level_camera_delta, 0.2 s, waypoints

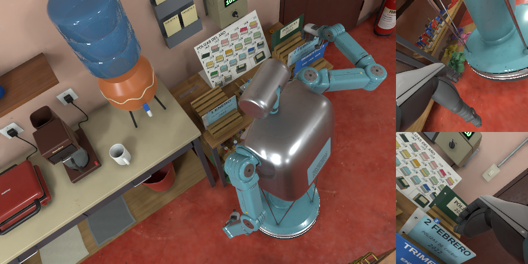R 344 1386 1277, -17 95 26, -52 -31 80, 6, tips 15 36 125, 21 57 125, 4 58 125. L -106 1921 434, -1 99 -14, -7 -14 -99, 96, tips 15 12 123, 21 -106 124, 4 -106 125. Base. Camera 2327, -15 87 48, 99 17 0

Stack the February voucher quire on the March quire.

R498510502500500500501t500500500i500500500m500500500 L500500500500500499500t500500500 B500500500
